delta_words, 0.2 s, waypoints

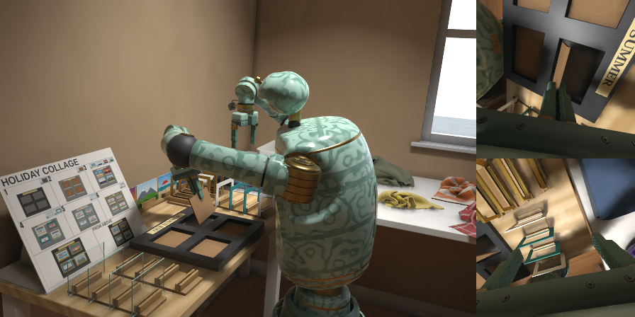R 43 369 1745, 1 100 0, 60 0 80, 110. L -103 497 1458, 40 91 -10, -84 41 36, 3. Base. Camera 605, 1 24 97, 100 -6 0

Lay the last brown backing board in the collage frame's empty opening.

R right 0 L right 3 down 2 near 2 tipright 1 close 3
